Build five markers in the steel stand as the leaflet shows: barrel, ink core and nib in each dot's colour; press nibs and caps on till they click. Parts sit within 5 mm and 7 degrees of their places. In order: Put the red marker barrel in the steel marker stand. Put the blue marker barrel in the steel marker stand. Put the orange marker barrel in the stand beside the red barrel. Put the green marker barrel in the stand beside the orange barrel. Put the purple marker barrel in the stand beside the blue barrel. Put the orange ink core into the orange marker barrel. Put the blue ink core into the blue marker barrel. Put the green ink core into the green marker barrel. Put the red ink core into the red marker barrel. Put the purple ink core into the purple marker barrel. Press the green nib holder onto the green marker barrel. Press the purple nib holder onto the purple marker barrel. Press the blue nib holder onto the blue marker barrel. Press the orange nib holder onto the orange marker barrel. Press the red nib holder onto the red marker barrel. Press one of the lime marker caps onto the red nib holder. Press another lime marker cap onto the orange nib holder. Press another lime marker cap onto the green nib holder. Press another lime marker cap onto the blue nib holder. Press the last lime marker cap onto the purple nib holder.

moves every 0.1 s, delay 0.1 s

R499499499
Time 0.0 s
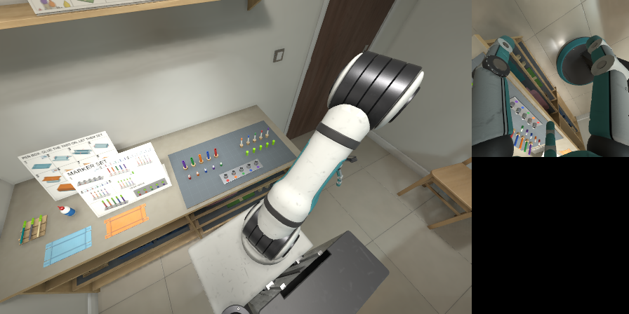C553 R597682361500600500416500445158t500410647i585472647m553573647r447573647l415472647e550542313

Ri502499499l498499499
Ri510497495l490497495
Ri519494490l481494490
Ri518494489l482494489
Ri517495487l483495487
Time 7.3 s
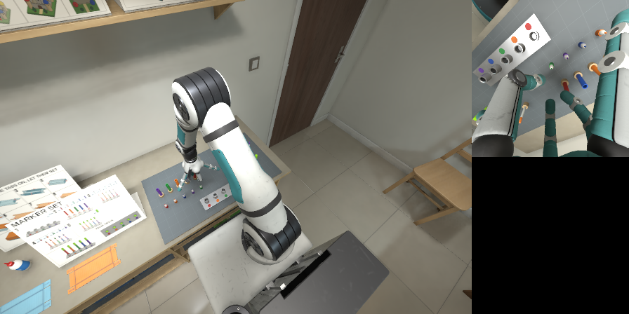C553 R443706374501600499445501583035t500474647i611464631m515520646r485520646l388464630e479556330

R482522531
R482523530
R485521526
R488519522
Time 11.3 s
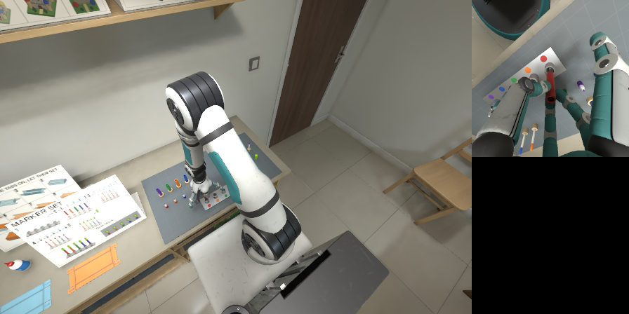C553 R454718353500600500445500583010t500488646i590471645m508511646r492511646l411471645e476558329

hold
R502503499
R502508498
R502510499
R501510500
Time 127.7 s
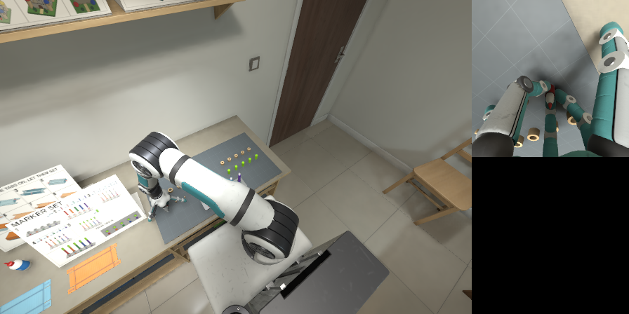C553 R398744345500600500445500584009t500487645i599468640m507510644r493510645l401468640e444594321

R505474502i493502504l504501502
R517467506i493502503l505502503
R532465509
R540465512l504501502
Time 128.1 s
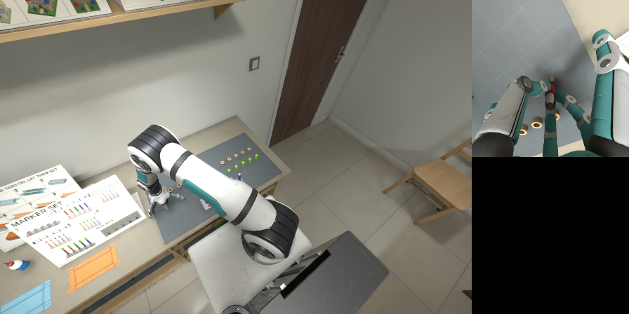C553 R402733347500600500445500584009t500487645i591471644m507510644r493510645l405469643e451581322

R542467512
R543470511
R544471511t500521485l503501501
R546473510
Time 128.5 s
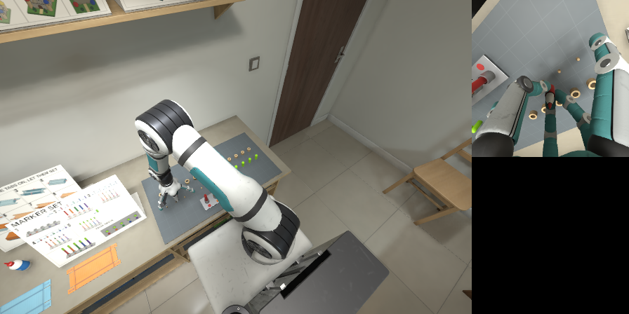C553 R420720352499600500445500584009t500487645i589471645m507510644r493510645l408470644e462566324

R548475509
R550479507
R550483504
R545493499
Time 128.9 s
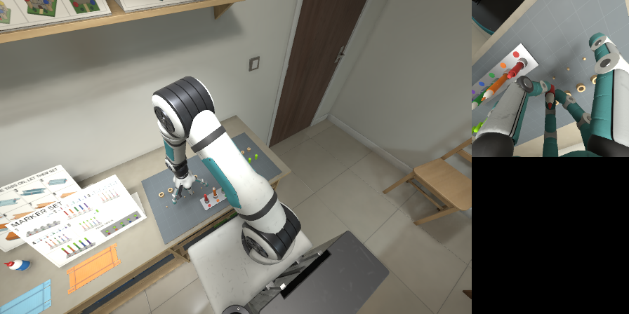C553 R440710356499600500445500584009t500487645i589471645m507510644r493510645l411471645e475555325

R537503495
R524509492
R513510493
R506506495
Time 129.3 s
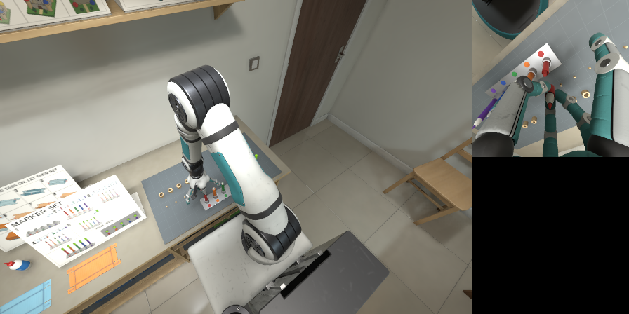C553 R453711354500600500445500584009t500487645i589471645m507510644r493510645l411471645e478554326

R503502498
hold
hold
R502507500
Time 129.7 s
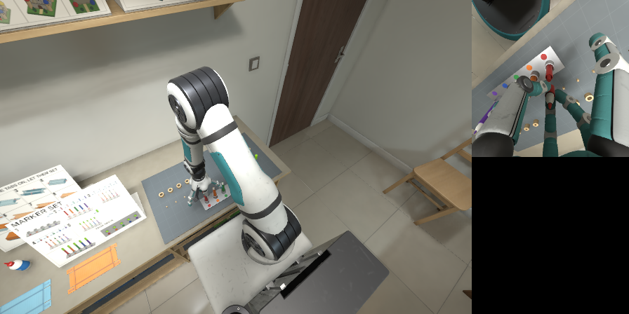C553 R454713353500600500445500584009t500487645i589471645m507510644r493510645l411471645e478555327

R503515499
R503516499
R502512500t500521486m488484487r510484488
R501510499
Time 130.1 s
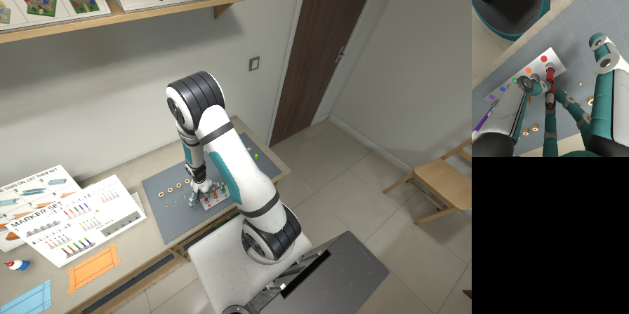C553 R455719353500600500445500584009t500488644i589471645m507510644r492511645l411471645e476559330

R502512498
R502517498t500519487m490483487r512483487
R501514500
R502509499
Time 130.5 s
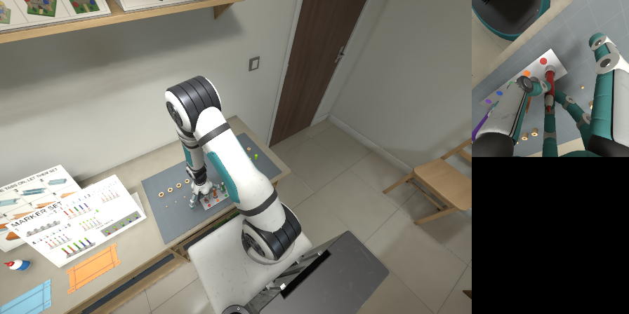C553 R454723353500600500445500584009t500487645i589471645m506510643r491510645l411471645e473563332

Rt500522484m491486489
hold
hold
R502500499t500511493m495492495r507492494
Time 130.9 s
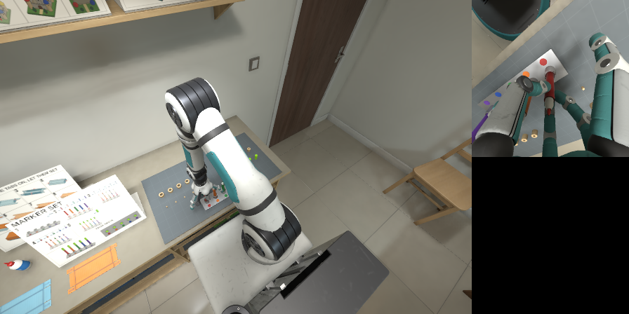C553 R455724353500600500445500584009t500488644i589471645m506510643r491510645l411471645e473563333

R502498499t500499500m500499500r500499500
R501498499m500499500r499500500
Rt500499500m500500499
Rm500501499r500501499
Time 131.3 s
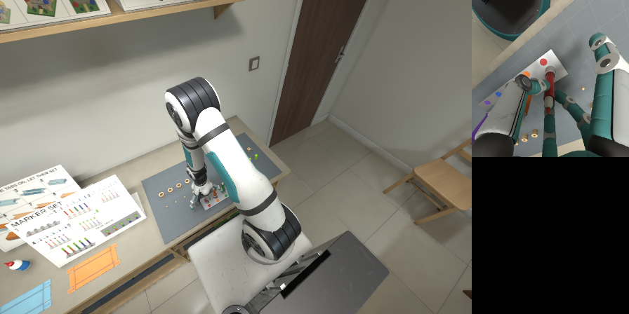C553 R455724352500600500445500584013t500485645i589471645m507511644r490511645l411471645e473563332

R502499500t500499500i502499499m501501500r500502500l498500499
Rt500495500i504499498m504505501r497505500l496499498
R501497500t500489501i514496493m509511503r494510501l488496493
R501487500i514495492m508509502l487496492
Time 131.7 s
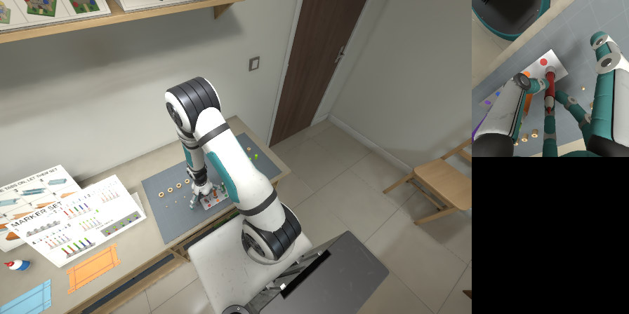C553 R455723352500600500445500584024t500479646i595469642m510516644r487516645l406470642e473563332

R502475501i515495490m505506502r497506501l487496492
R507468508i511496491l490497493
R513468518l492497493
R520477531i504499496l494498495
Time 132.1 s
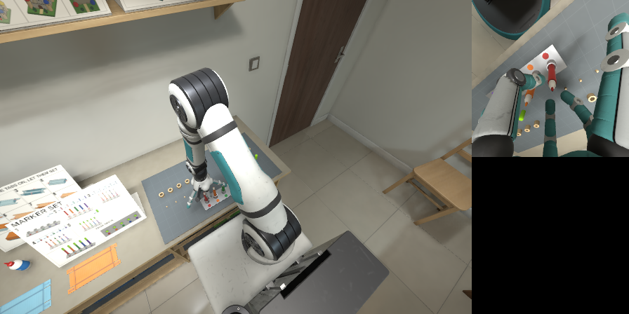C553 R457711357500600500445500584037t500473646i610464631m515521646r484521646l392465633e481554328

R525487540i502499498
R527495544i502500499l498499498
R527499544i501500499
R528503542
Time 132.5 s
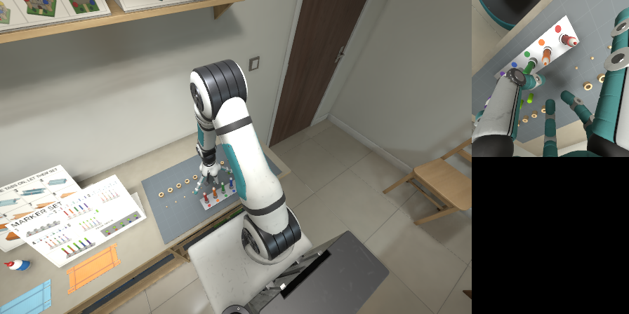C553 R468708374500600499445500584037t500473646i613464629m515522646r484521646l388464630e490554335

R528507542
R527512542
R525518540
R523527535
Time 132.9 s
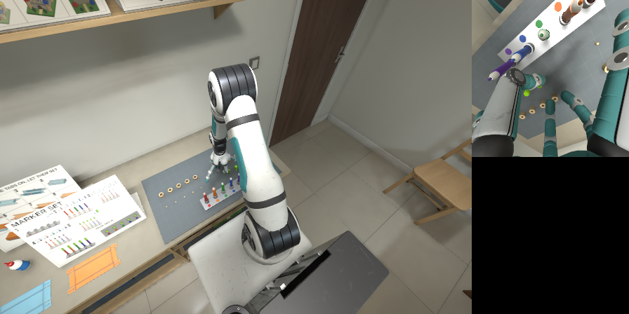C553 R479714392500600499445501584037t500473646i612464629m515522646r484521646l388463629e496562346

R519534529
R513535520
R508533511
R504526504
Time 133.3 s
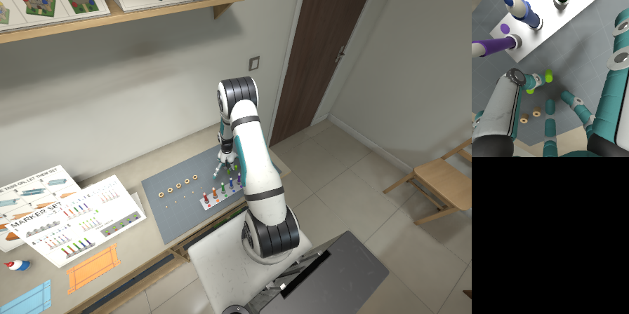C553 R485727401500600499445501584037t500473646i612464629m515522646r484521646l388463629e498573354

R502518501
R501508500
hold
R500499499
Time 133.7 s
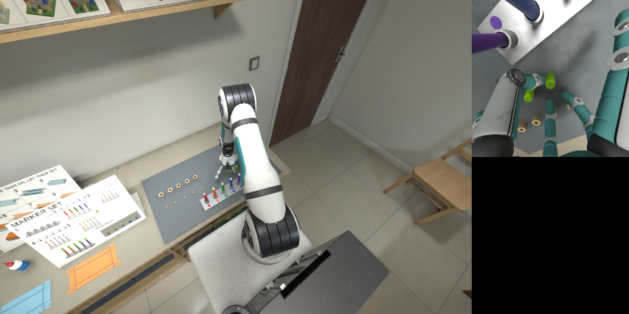C553 R485734402500600500445500584037t500473646i612464629m515522646r484521646l388463629e498580358

hold
hold
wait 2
R500499498
hold
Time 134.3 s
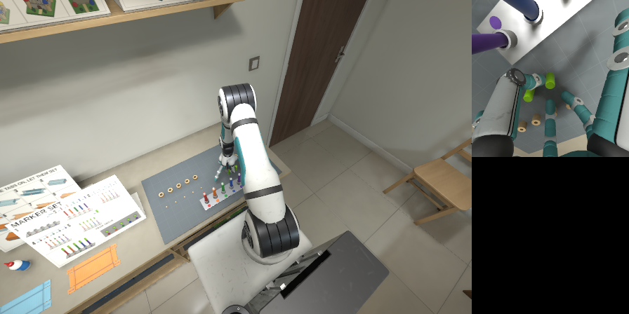C553 R485734402500600500445500584037t500473646i612464629m515522646r484521646l388463629e498580358

hold
hold
R500509500t500503500m499498500r501498500
R500518500t500506500m497495500r504495500
R500519499t500509500m495492500r505493500
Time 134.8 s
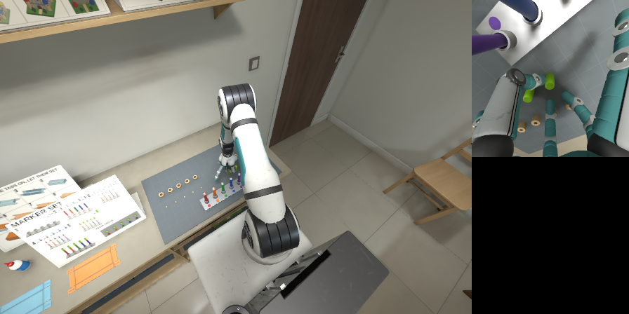C553 R485736402500600500445500584035t500475646i612464629m515521646r485520646l388463629e497583359

R501514499t500510500m493491500r507491500
R501507500t500502499m499499499r501499499
Rt500508496i499500501m496494496r505494496l503501503
Rt500502500i501500500m499498500r501498500l499500500
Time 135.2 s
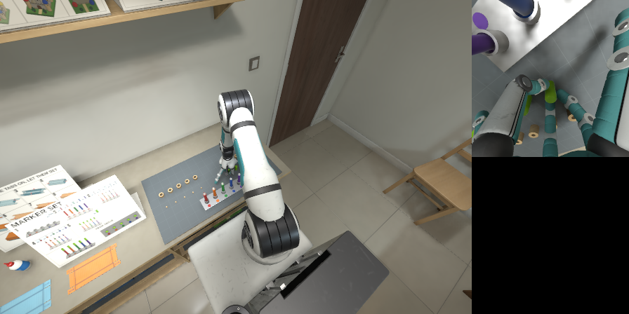C553 R485742402500600500445500584018t500484646i612464629m510514646r490514646l388463629e497587360

Rt500500502
Rt500503498i498500502m498498498r501498498l501500500
Rt500511492i495501504m495493494r505493494l505502504
Rt500517488i494502506m492489491r508489491l506502505
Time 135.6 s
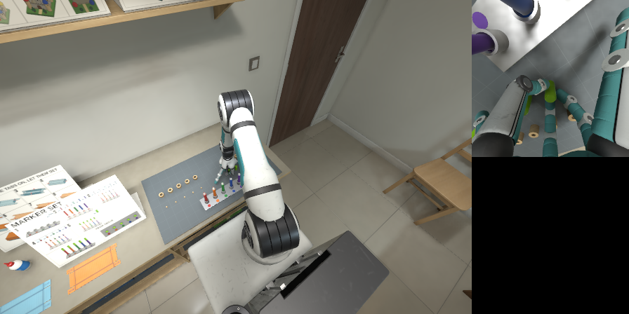C553 R485742402500600500445500584014t500485646i612464630m509512645r491512645l389464630e497587360

Rt500515490i494502505l506502505
R500497499i494502505r508489493l506502505
R500487499t500514492i494502505l506502504
R499474497i494502505l506502504
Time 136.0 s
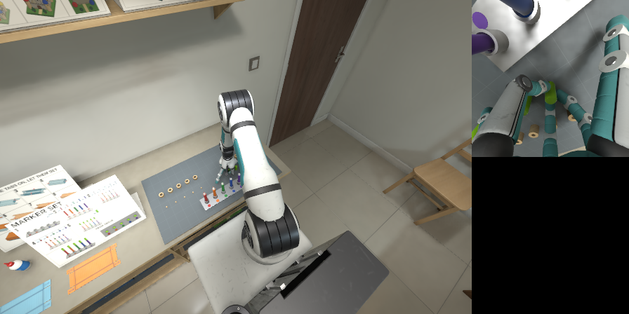C553 R485741402500600500445500584012t500487644i605466636m508512644r491512645l396466636e497585360

R495463490i494502504l506502504
R489459480t500514491i497501502l507502504
R483461471l507502504
R479466465i497501501l506502504
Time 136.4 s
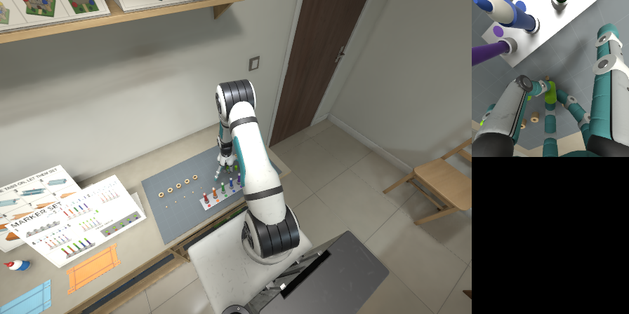C553 R481725396500600500445500584012t500487645i599468641m508512644r492512645l404469641e495570351

R477471461l505502503
R476475460i496501502l504501502
R475478459i495502503
R475479458
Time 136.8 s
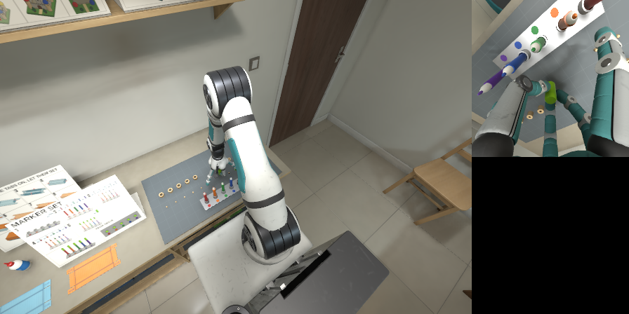C553 R471713380500600500445500584012t500487644i595469642m508512644r492512645l410471645e490558338

R475481457
R475483457
R478486461
R481489467
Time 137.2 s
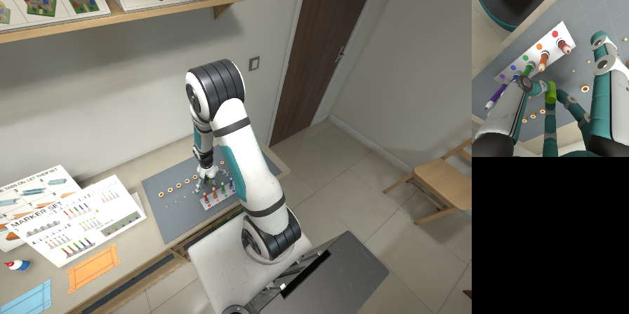C553 R460706362500600500445500584012t500487644i591471645m508512644r492512645l410471645e485550326

R486494476
R492498484
R497499493
R500499498
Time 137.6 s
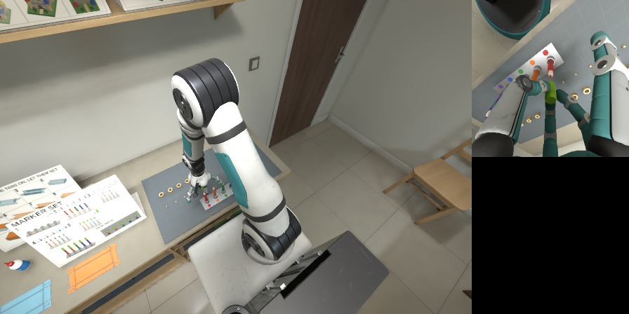C553 R454704353500600500445500584012t500487644i591471645m508512644r492512645l410471645e483548321

hold
hold
hold
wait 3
R503506499
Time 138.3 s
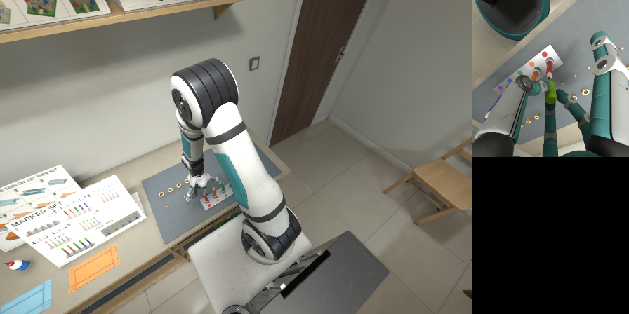C553 R454704353500600500445500584012t500487644i591471645m508512644r492512645l410471645e483548321

R504513499
R503517500
R502517500
R502516499
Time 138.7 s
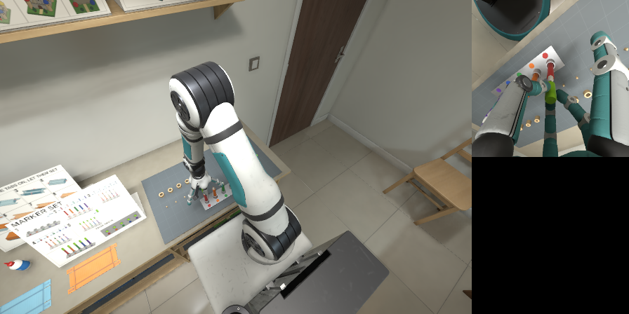C553 R455709353500600499445501584012t500487644i591471645m508512644r492512645l410471645e480552324

R502514499i499500500m492490493r509489492
R502512499
R502510499
R502507499i499500500r508489492
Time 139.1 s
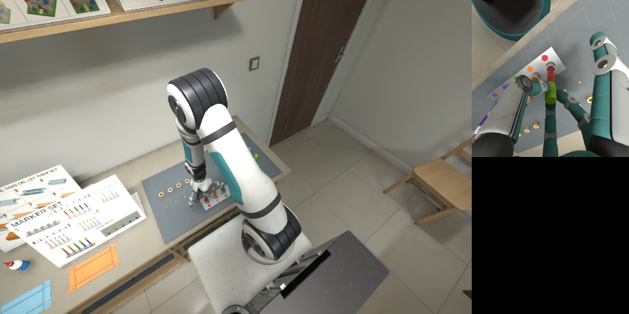C553 R455715353500600500445500584012t500487644i590471645m508512644r492512644l410471645e477556328

hold
hold
hold
R502501499t500507496m496495497r504495497
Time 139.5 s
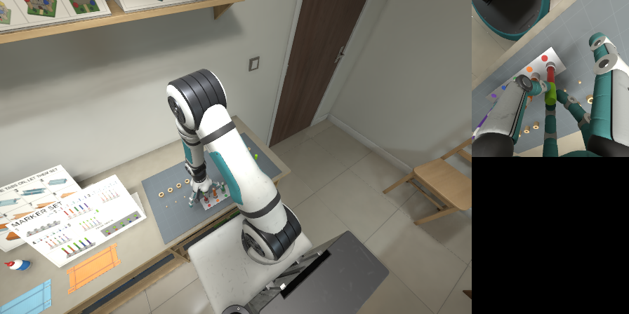C553 R455716353500600500445500584012t500487644i589471645m508512644r492511644l410471645e477557329

R502497499t500500501m500499500r500499500
R502498499t500499500m500501500r500501500
hold
Rt500500499m500501500r500501500
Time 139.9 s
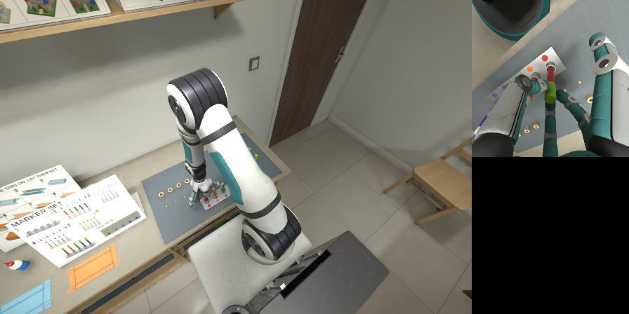C553 R455715352500600500445500584015t500485645i589471645m509512645r491512645l410471645e477556328

Rt500499499
Rt500495500i502499499m503504500r497504500l498500499
R501497500t500489501i511496494m507509501r493508501l488496493
R501487501i516495491m506508501l484495491
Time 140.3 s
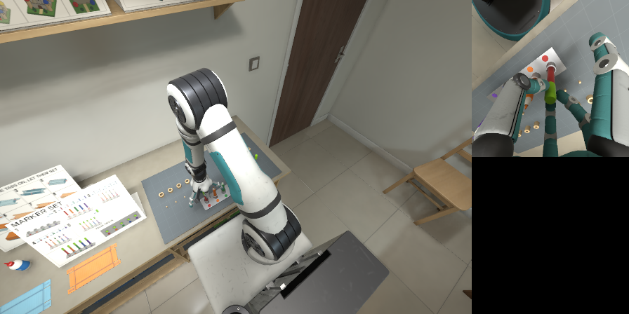C553 R455715352500600500445500584018t500483644i589471645m510514645r490514645l410471645e477556328

R501477505t500494502i515495490m504505502r496505502l485495490
R505479520t500498501i512496491l489496491
R511488537i508498493l496499496
R519500545i506498495l492498493
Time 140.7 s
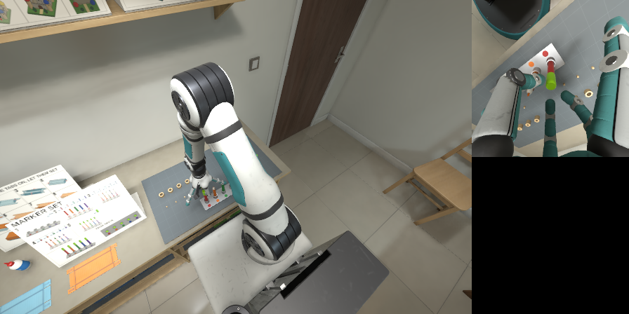C553 R456707359500600500445500584038t500473646i608465633m516522647r484521647l394465635e483552328

R525509544
R529514541
R531516538l498499498
R532518537
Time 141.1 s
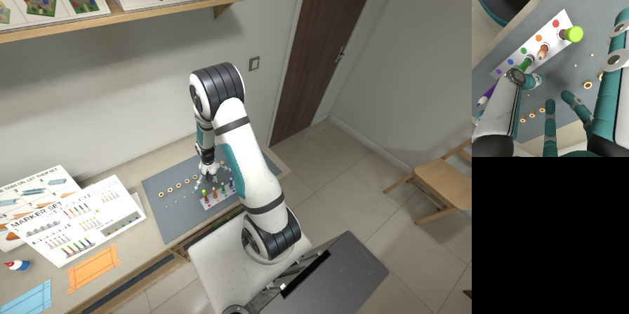C553 R467712377500600499445501584038t500473646i613463629m516522647r484521647l387464629e489559339

R532519536
R533520535
R533521534
R533522534
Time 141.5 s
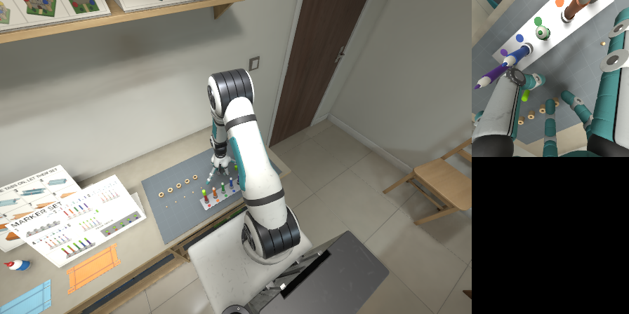C553 R480721392500600499445501584038t500473646i613463629m516522647r484521647l387463629e497568350

R532522533
R529521528
R524518523
R517514516
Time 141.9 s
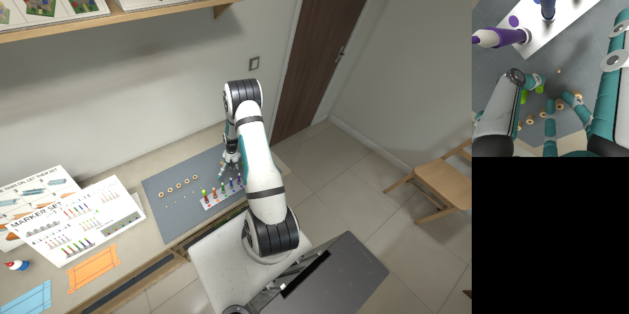C553 R493730406500600499445501584038t500473646i613463629m516522647r484521647l387463629e504579359

R511510510
R506505504
hold
hold
